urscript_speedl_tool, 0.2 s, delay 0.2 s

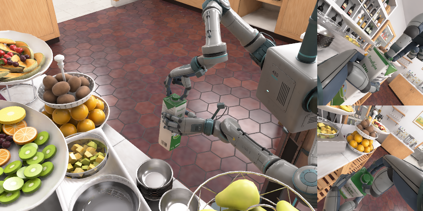R 65 633 862, -11 99 -9, -87 -5 48, 39, tips 16 21 122, 24 75 123, 7 75 123, -9 32 78, -17 31 68. L 55 713 851, -62 11 77, 78 16 61, 61, tips 16 -10 123, 20 -88 123, 3 -85 123, -14 -84 120, -28 -92 103. Camera 833, 0 62 78, 100 0 0

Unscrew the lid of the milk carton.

speedl(in_tool([-0.001, -0.003, -0.004, 0.01, -0.01, 0.57]), a=5) # right
rq_move(147) # right
set_thumb([0.000, 0.000, 0.000]) # right
set_index([0.000, 0.000, 0.000]) # right
set_middle([0.000, 0.000, 0.000]) # right
set_ring([0.000, 0.000, 0.000]) # right
set_little([-0.001, 0.003, 0.005]) # right
speedl(in_tool([0.000, -0.002, -0.001, 0.21, 0.02, -0.02]), a=5) # left
rq_move(129) # left
set_thumb([-0.006, 0.000, 0.000]) # left
set_index([0.000, 0.000, 0.000]) # left
set_middle([0.000, 0.000, 0.000]) # left
set_ring([0.000, 0.000, 0.000]) # left
set_little([0.000, 0.000, 0.000]) # left
